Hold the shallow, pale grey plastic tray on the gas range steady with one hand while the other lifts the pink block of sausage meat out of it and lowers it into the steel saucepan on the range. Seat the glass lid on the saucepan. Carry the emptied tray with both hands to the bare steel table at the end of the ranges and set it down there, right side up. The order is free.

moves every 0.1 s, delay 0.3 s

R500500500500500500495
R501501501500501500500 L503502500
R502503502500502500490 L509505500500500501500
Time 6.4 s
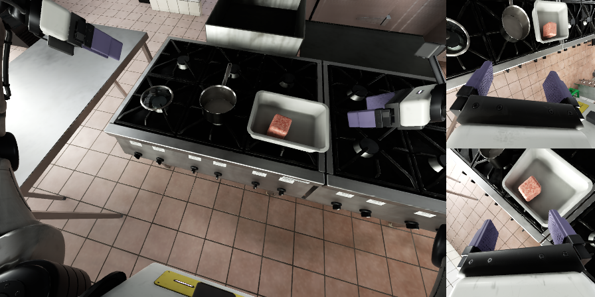C566 R589578313454576545580513559094e630593231 L433559344561574527571464439094e365576282

R503507503501503500500 L518509500500499502500
R505510505501505500491 L528514501501498503500
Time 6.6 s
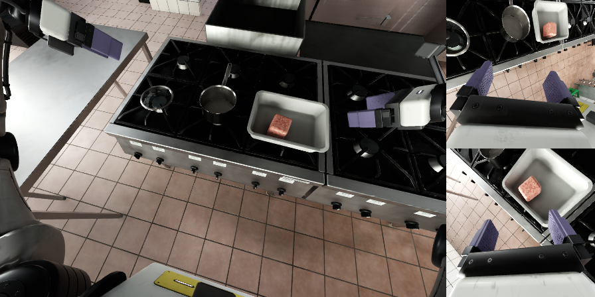C566 R589578313454576545580513559094e630593231 L433559344561574527571464439094e365576282

R508513507501508500500 L537519501501498503500
R509515509502509500495 L543523500500498504500
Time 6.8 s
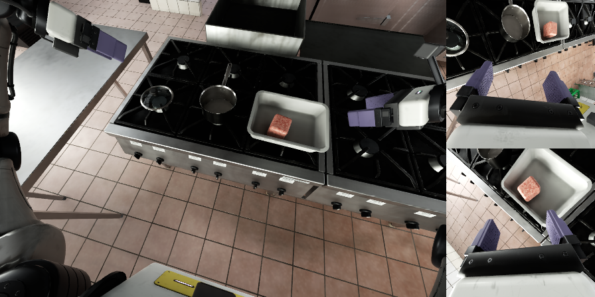C566 R589579314455576546581513557084e631593231 L435560344560575527571465439094e366577282

R509516509502509500500 L546524500500498504500
R509517509502510500495 L547524501501498504500
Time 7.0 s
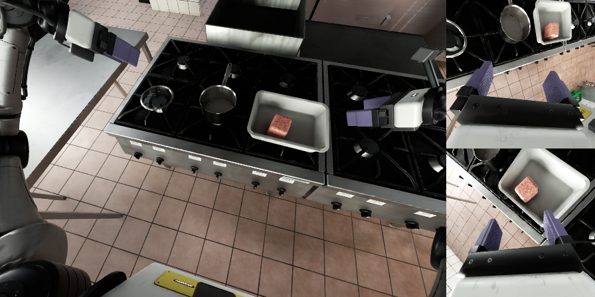C566 R591582315457576549583513554078e631595230 L442564344558576528573467440094e368578285

R510517509502510500500 L547524501501498504500
R510517509502509500495 L547525501500498505500
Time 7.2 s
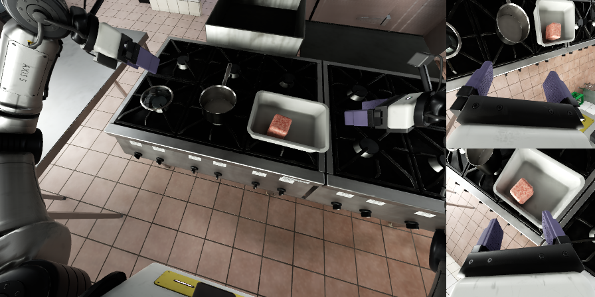C566 R593585317460575553587512548073e631596229 L452569344555578529575469441094e372580289

R510516509502509500500 L547525501500498505500
R509516509502510500494 L547524501501498504500
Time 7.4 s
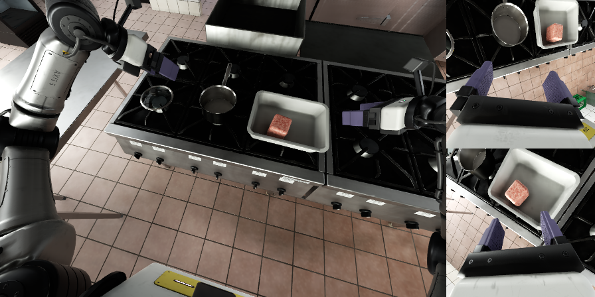C566 R595589319464574557590512542068e631598227 L462574345552580531577472442094e378582294

R509517509502510500500 L547524500501498504500
R509517509502510500495 L547525500501498504500
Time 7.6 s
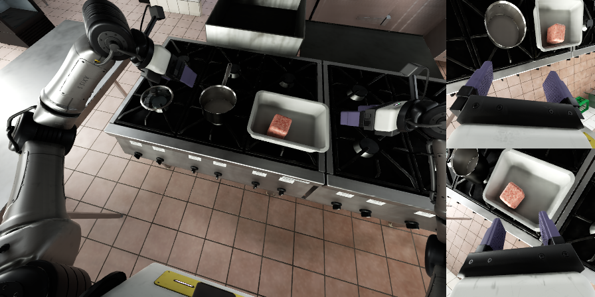C566 R597592321468573560593511536063e631599226 L472580345549582531579475444094e385584298

R510517509502510500500 L547525501501498504500
R510517508502509500495 L547524501500498504500
